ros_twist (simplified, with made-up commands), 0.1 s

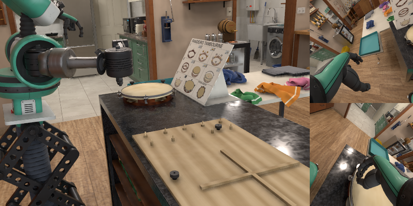R 418 9 99, 2 0 -100, 31 95 0, 17, tips 14 31 124, 24 64 125, 6 64 125, -10 42 56, -22 41 51. L 307 382 319, 3 -1 -100, -96 -28 -3, 75, tips 15 -2 124, 24 -92 125, 7 -92 125, -10 -40 66, -21 -39 60. Base. Camera -96 -1371 444, 43 85 -30, 88 -47 -6

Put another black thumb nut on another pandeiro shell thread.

right_twist: {linear: {x: 0.006, y: 0.002, z: -0.002}, angular: {x: 0.00, y: 0.00, z: 0.00}}
right_gripper: {position: 0.002}
right_thumb: {thumb_x: 0.000, thumb_y: 0.000, thumb_z: 0.000}
right_index: {index_x: 0.000, index_y: 0.000, index_z: 0.000}
right_middle: {middle_x: 0.000, middle_y: 0.000, middle_z: 0.000}
right_ring: {ring_x: 0.000, ring_y: 0.000, ring_z: 0.000}
right_little: {little_x: 0.000, little_y: 0.000, little_z: 0.000}
left_twist: {linear: {x: 0.000, y: 0.000, z: 0.000}, angular: {x: 0.00, y: 0.00, z: 0.00}}
left_gripper: {position: 0.075}
left_thumb: {thumb_x: 0.000, thumb_y: 0.000, thumb_z: 0.000}
left_index: {index_x: 0.000, index_y: 0.000, index_z: 0.000}
left_middle: {middle_x: 0.000, middle_y: 0.000, middle_z: 0.000}
left_ring: {ring_x: 0.000, ring_y: 0.000, ring_z: 0.000}
left_little: {little_x: 0.000, little_y: 0.000, little_z: 0.000}
cmd_vel: {linear: {x: 0.000, y: 0.000}, angular: {z: 0.00}}
